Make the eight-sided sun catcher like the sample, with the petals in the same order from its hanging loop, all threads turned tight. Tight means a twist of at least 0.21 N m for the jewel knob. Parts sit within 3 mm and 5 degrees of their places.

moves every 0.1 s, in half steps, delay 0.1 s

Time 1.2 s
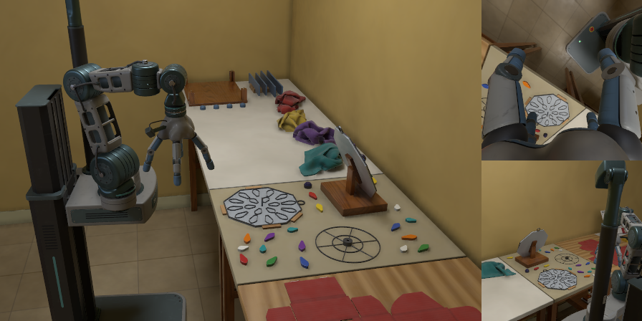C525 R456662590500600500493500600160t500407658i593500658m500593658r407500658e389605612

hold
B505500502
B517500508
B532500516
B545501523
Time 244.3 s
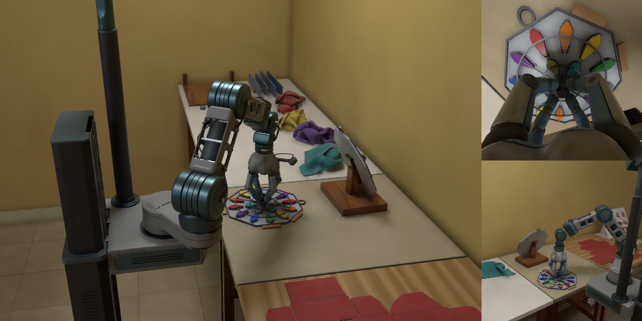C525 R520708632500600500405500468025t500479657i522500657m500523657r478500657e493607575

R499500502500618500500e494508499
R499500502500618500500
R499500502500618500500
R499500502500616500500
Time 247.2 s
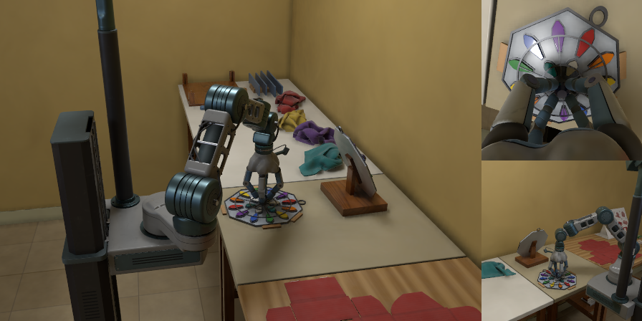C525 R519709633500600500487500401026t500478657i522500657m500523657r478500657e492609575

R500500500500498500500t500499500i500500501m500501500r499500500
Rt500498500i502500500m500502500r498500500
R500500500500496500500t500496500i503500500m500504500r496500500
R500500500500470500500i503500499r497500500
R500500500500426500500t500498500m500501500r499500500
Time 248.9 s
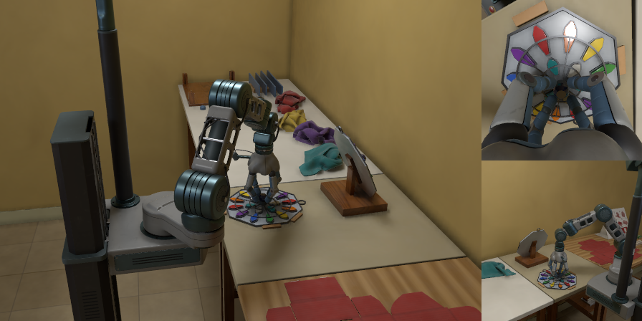C525 R519709633499600500568500573035t500473657i527500657m500527657r473500657e495606576

R500502500500378500500
R500500500501378498500
R500500500501380498500
R500500500500380500500
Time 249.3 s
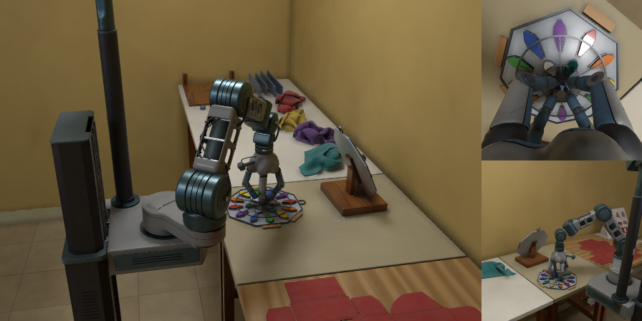C525 R519709633500600500487500599035t500473657i527500657m500527657r473500657e495605577

R500500500498380499500
R500500500498378499500e499500502
R498500499500378500500
R498500499500380500500
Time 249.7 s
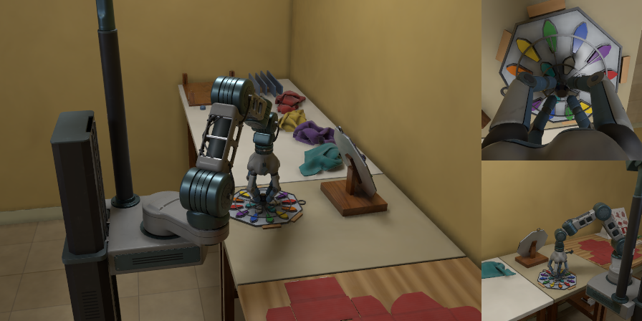C525 R519709633500600500416500554035t500473657i527500657m500527657r473500657e496604577

R500500500500380500500
R502502501500380500500
R500500500501378498500e497502501
R500500500501378498500
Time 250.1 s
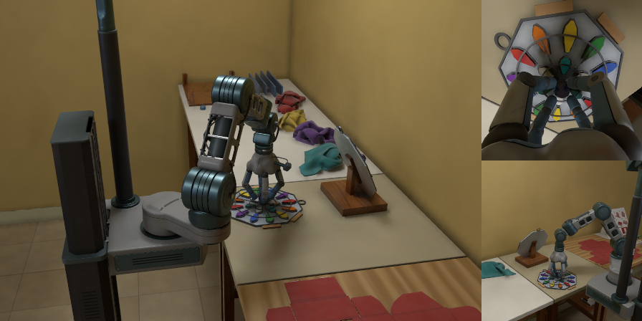C525 R519709633500600500408500461035t500473657i527500657m500527657r473500657e496604578

R498500499500406500500
R500500500500452500500
R500500500500486500500
hold
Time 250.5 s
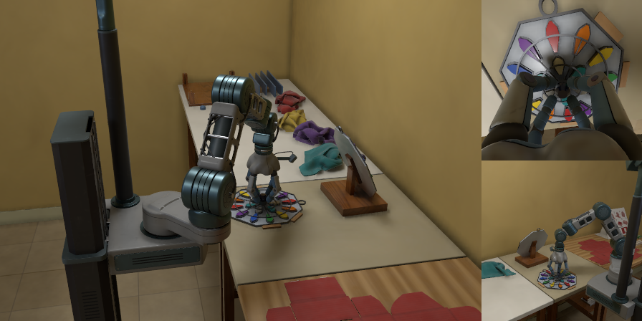C525 R519709633500600500433500426035t500473657i527500657m500527657r473500657e496603578

hold
R502500501500502500500t500505500i496500500m500495500r504500500
R501500498500504500500
R501500498500504500500t500505500i496500500m500495500r504500500
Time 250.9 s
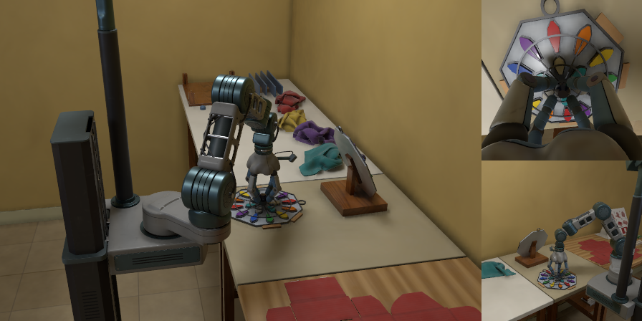C525 R519709633500600500432500426029t500477657i525500657m500524658r476500657e496603578

R500500500500512500500t500505500i501500500m500498500r505500500
R500500500500550500500t500500499m500500499
R500500500500592500500t500502499i497500499m500496498r502500499
R500500500500616500500t500506497i490500496m500490496r506500497
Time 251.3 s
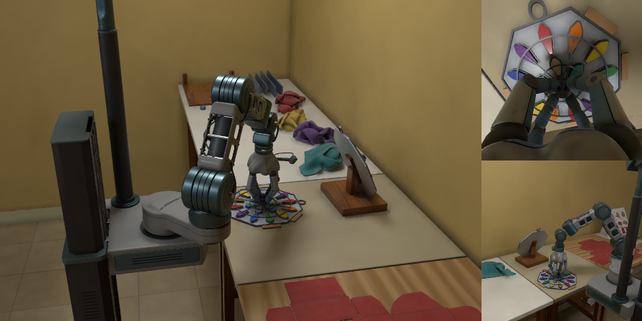C525 R519709633500600500407500463027t500478657i524500657m500523657r478500657e496603578

R500500500500620500500t500510496i485500494m500485494r512500494e496508498
R500500500500620500500t500511495i485500493m500484493r514500493
R498500499500620500500
R498500499500622500500i486500494
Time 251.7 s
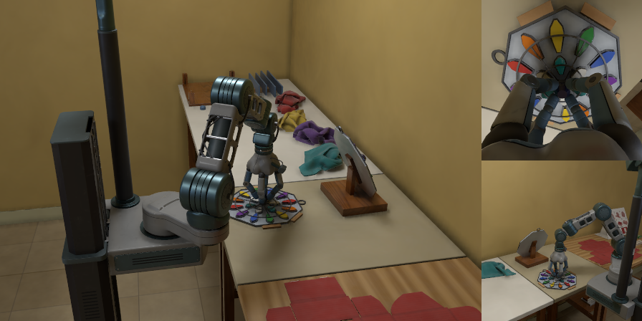C525 R520709633500600500412500547024t500479657i523500657m500522657r480500657e496604577

R498498499500622500500
R497498501502620501500e496508495
R497498501502620501500
R497498501502620501500
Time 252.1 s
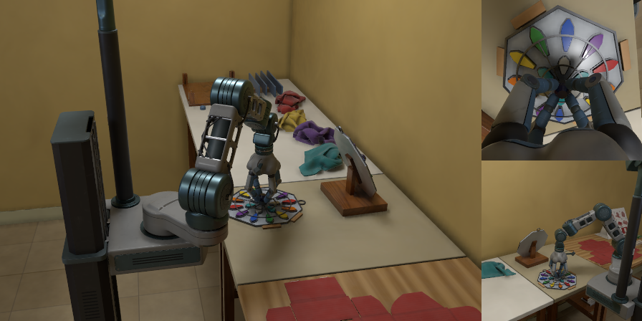C525 R519709632500600500479500598024t500479657i523500657m500522657r480500657e495605577

R499498502499620502500
R499498502500620500500
R499498502500620500500e495508497
R500498504502622501500
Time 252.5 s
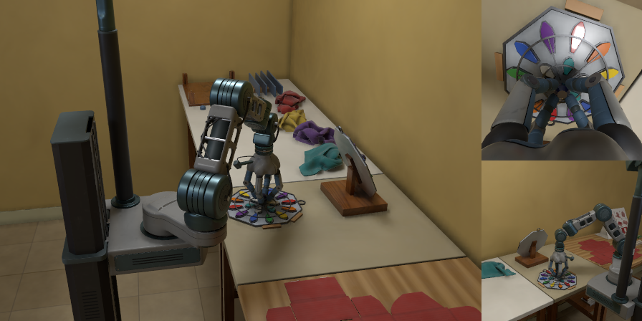C525 R519709632500600499552501586024t500479657i523500657m500522657r480500657e495606576

R500498504502622501500
R500498504500620500500
R500498504501620498500e492508498
R500498504501620498500
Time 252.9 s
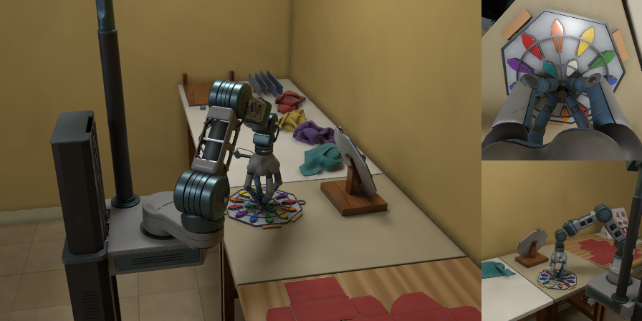C525 R519709632500600500600500505024t500479657i522500657m500522657r479500657e494607576

R501498503501622498500
R503498504502622501500
R503498504503620499500
R503498504501620498500e493506496
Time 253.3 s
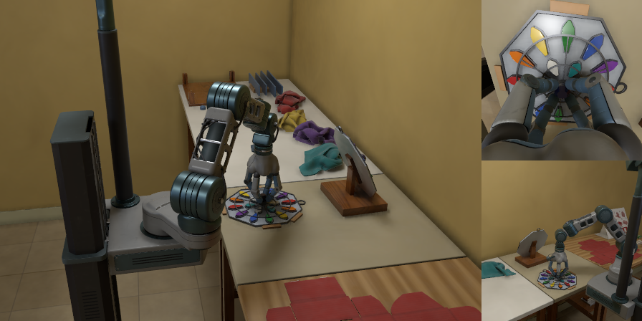C525 R519710632500600500569500427024t500479657i522500657m500522657r479500657e493608576

R503498504500622500500
R503498504500622500500
R504498502500612500500
R502498501501572498500e493506496
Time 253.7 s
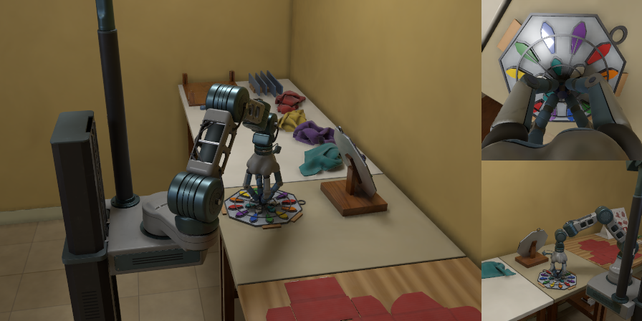C525 R519710632500600499495499400024t500479657i522500657m500522657r479500657e492609576

R502498501501530498500
hold
hold
R502498501502498501500t500507497i489499495m500489495r510499495
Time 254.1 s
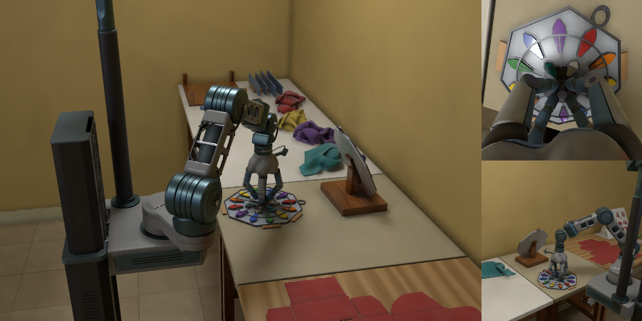C525 R519710632500600500489500401024t500479657i523500657m500522657r479500657e492610575

R502498501502496501500t500502499i496500499m500496499r503500499
R502498501500496500500t500499500i501500500m500501500r499500500
R502500501500488500500t500497500i503500500m500503500r497500500
R502500501500450500500t500497500i504500500m500503500r497500500
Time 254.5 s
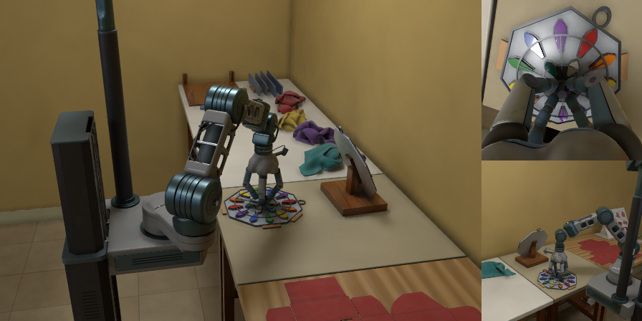C525 R519709633500600500497500400029t500477657i525500657m500525658r477500657e492610575

R503500499500408500500
R500500500500384500500i501500500
R498500499500380500500i499500500
R500500500500380500500t500499500r499500500e500498500
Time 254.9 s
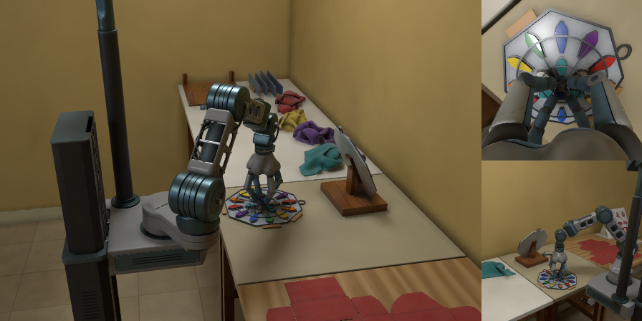C525 R519709633500600500562500422032t500475657i527500657m500526658r475500657e493608576

R501500498500380500500
R500500500500378500500
R500500500500378500500
R500500500500380500500t500499500i501500500m500501500r499500500
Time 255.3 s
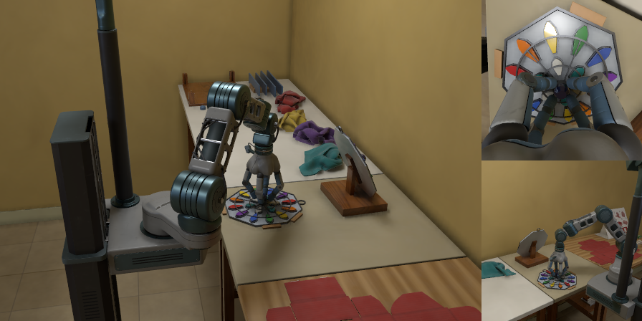C525 R519709633500600500600500497033t500474657i526500657m500526658r474500657e494607576

R500498500500380500500e502500501
R500500500500380500500
R500500500500380500500
R500500500500378500500
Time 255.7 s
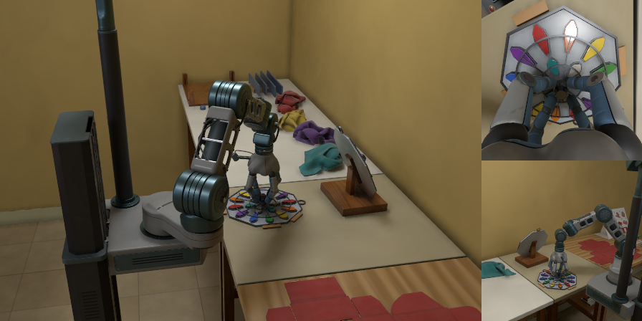C525 R519709633499600500559500581034t500473657i527500657m500527658r473500657e494606576

R500500500500378500500
R500500500500380500500
R500500500501380498500e499500502
R500500500501380498500
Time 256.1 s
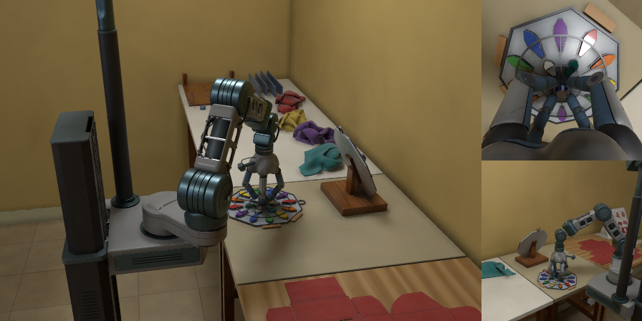C525 R519709633500600500487500599034t500473657i527500657m500527658r473500657e495605577

R498498499500380500500
R500500500498380499500
R500500500498380499500
R500498500501378498500e498500499
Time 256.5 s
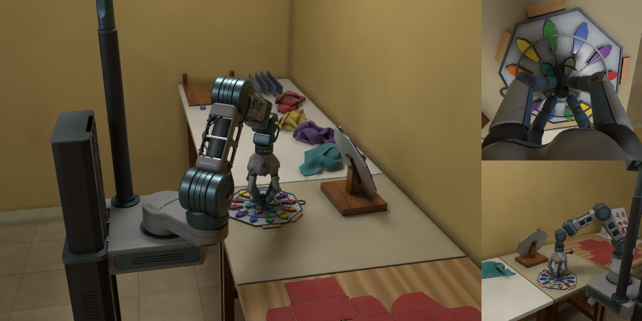C525 R519709633500600500416500554034t500473657i527500657m500527658r473500657e496604578

R500500500500378500500
R500500500500380500500
R500500500500380500500
R500500500500380500500
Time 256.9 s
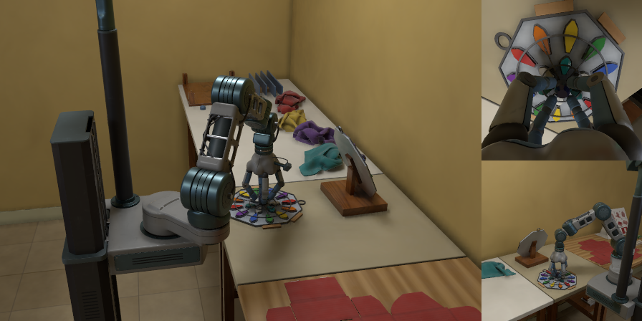C525 R519709633500600500408500461034t500473657i527500657m500527658r473500657e496603578

R500500500500388500500
R500500500501428498500e496502498
R500500500501472498500
hold
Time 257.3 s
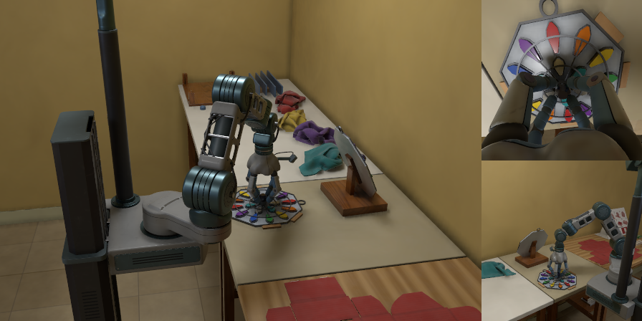C525 R519709633500600500433500426034t500473657i527500657m500527658r473500657e496603578

R500500500500500500500
hold
hold
hold
R500500500500502500500t500504500i495500500m500494500r505500500
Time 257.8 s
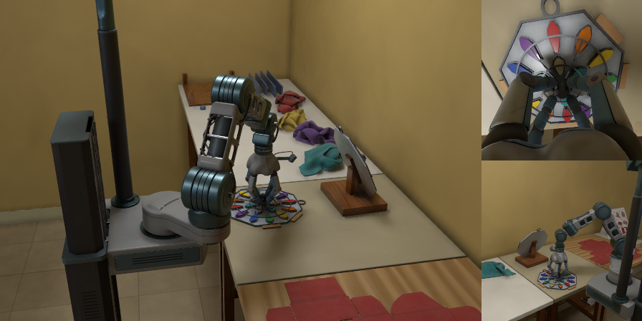C525 R519709633500600500433500426034t500474657i526500657m500527658r474500657e496603578

hold
R500500500500504500500t500504500i495500500m500494500r505500500
R500500500500512500500t500505500i501500500m500500499r505500500
R502500501500550500500t500501500i498500500m500497499r501500500
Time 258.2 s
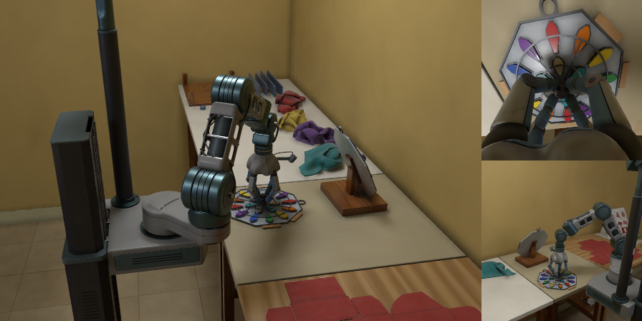C525 R519709633500600500430500429027t500478658i524500658m500524658r478500658e496603578

R500500500500592500500t500503498i492500497m500490496r507500497
R500500500500616500500t500506496i486500494m500485494r511500494
R500500500500620500500t500509496i483500492m500482492r516500492
R500500500500620500500t500509496e496508498
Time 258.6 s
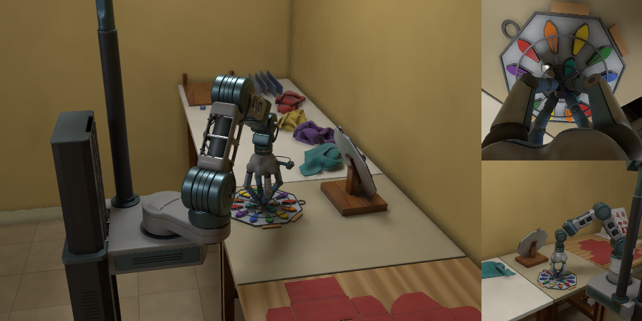C525 R519710632500600500400500495024t500478657i522500657m500522658r479500657e496603578

R500498500502620501500r514500493
R500498500502622501500
R499498502500622500500
R499498502500620500500e496504498
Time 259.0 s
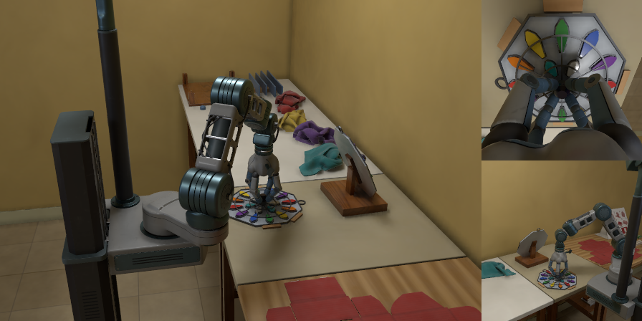C525 R519710632500600500432500573024t500479657i522500657m500522658r479500657e495604577

R499498502500620500500
R499498502500620500500
R499498502500620500500e495508497
R499498502502620501500
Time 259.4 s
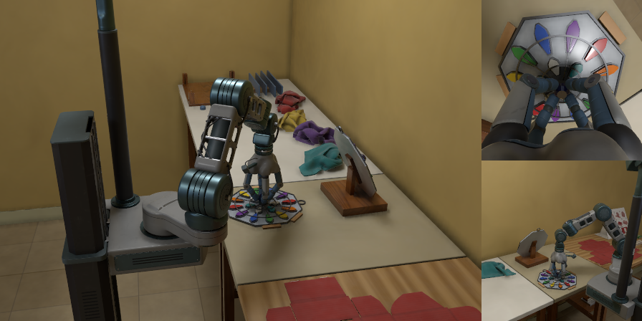C525 R519710632500600500521500598024t500479657i522500657m500521658r479500657e495606577

R499498502502622501500
R499498502500622500500
R499498502500620500500
R499498502500620500500e495508497
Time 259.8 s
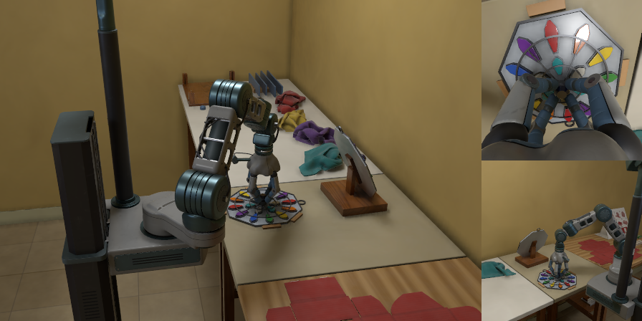C525 R519710632500600500583500556024t500479657i522500657m500521658r479500657e494606576

R499498502502620501500
R499498502500622500500
R499498502500622500500
R499498502500620500500e493508496
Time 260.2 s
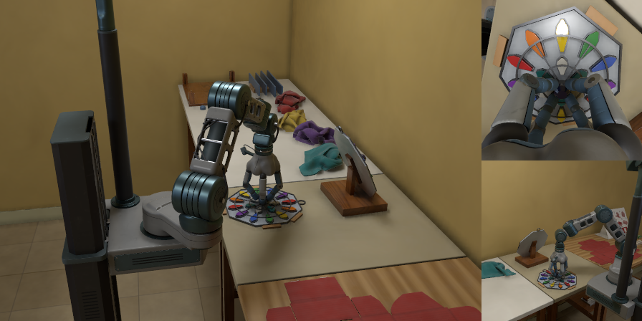C525 R519710632500600500593500463024t500479657i522500657m500522658r479500657e494607576

R499498502501620498500
R499498502501620498500
R499498502502620501500
R500498500502622501500
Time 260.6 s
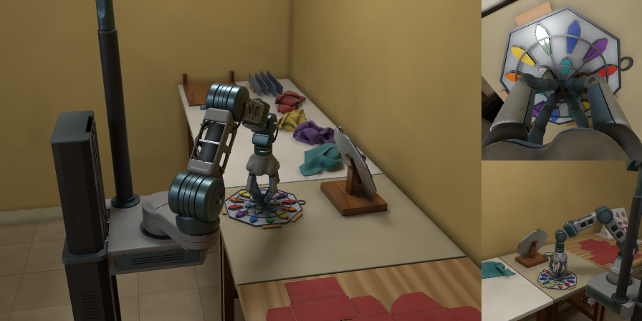C525 R519710632500600500542500409024t500479657i522500657m500522658r479500657e493609576

R500498500500614500500e494512499
R500498500500572500500
R500498500500528500500
hold
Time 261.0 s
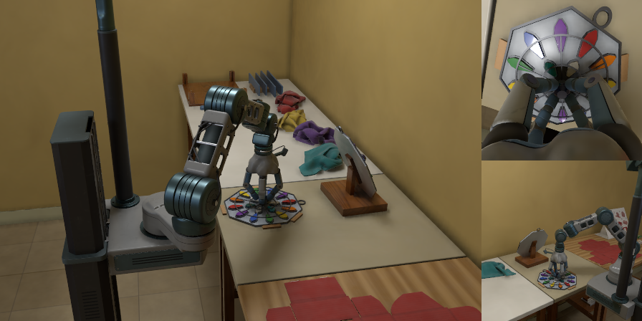C525 R519710632500600500489500401024t500479657i522500657m500522658r479500657e492610575

hold
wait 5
Rt500504499i492500497m500492497r508500497
R500498500500498500500t500501500i501500500m500501500r501500500
Rt500498500i502500500m500502500r498500500
